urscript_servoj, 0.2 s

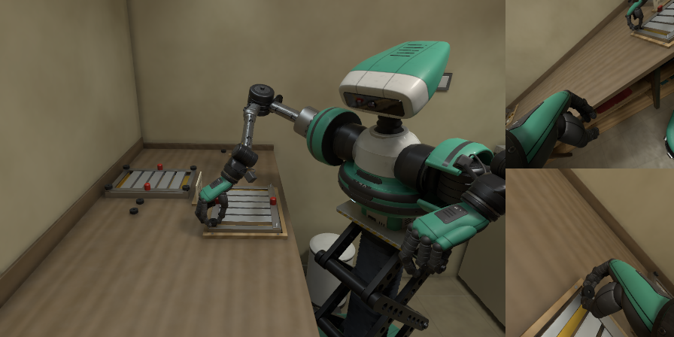R joints -38 118 39 127 59 -59 83, 494 -235 47, 0 1 -100, 98 -17 0, 18, tips 15 31 124, 24 62 126, 6 66 126, -10 43 56, -22 42 51. L joints 96 115 -59 140 113 -70 0, 328 309 194, -1 0 -100, -88 48 1, 16, tips 15 -31 125, 23 -61 126, 7 -62 126, -10 -40 66, -21 -39 59. Torso joints 211. Base. Camera 844 551 573, -49 -79 -38, -86 52 3
servoj([-0.6698, 2.0586, 0.6863, 2.2172, 1.0218, -1.0216, 1.4522]) # right
rq_move(206) # right
set_thumb([0.015, 0.031, 0.124]) # right
set_index([0.024, 0.062, 0.126]) # right
set_middle([0.006, 0.066, 0.126]) # right
set_ring([-0.010, 0.043, 0.056]) # right
set_little([-0.022, 0.042, 0.051]) # right
servoj([1.6757, 2.0086, -1.0341, 2.4386, 1.9725, -1.2191, -0.0017]) # left
rq_move(214) # left
set_thumb([0.015, -0.031, 0.125]) # left
set_index([0.023, -0.061, 0.126]) # left
set_middle([0.007, -0.062, 0.126]) # left
set_ring([-0.010, -0.040, 0.066]) # left
set_little([-0.021, -0.039, 0.059]) # left
set_torso([0.211])
set_base([0.000, 0.000, 0.0000])

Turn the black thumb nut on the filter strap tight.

servoj([-0.7508, 2.2653, 0.7708, 2.1518, 1.1303, -1.3262, 1.9647]) # right
rq_move(245) # right
set_thumb([0.016, 0.045, 0.120]) # right
set_index([0.022, 0.053, 0.123]) # right
set_middle([0.006, 0.056, 0.122]) # right
servoj([1.6759, 2.0113, -1.0361, 2.4412, 1.9724, -1.2170, -0.0023]) # left
rq_move(213) # left
set_little([-0.021, -0.039, 0.058]) # left
set_base([0.000, 0.000, -0.0001])
